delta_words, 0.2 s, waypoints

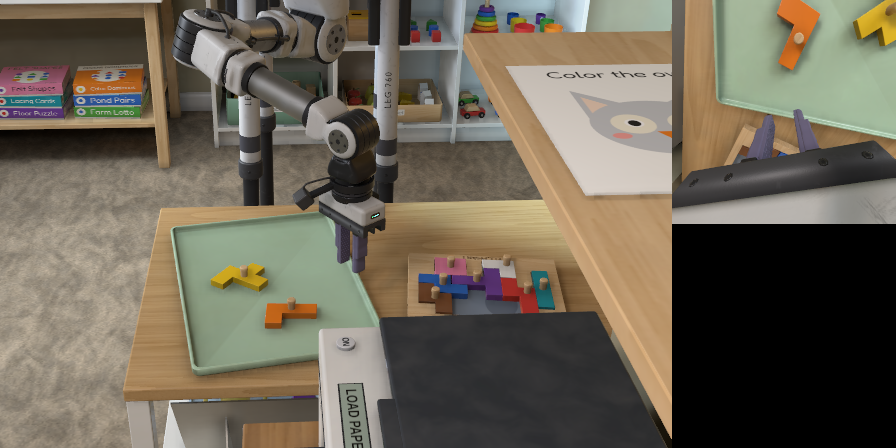R 32 807 1286, 1 100 0, -63 1 77, 28. Base. Camera 903, 0 50 87, 100 -1 0

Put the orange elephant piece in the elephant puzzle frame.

R left 54 down 1 near 15 tipaway 0 B500500500
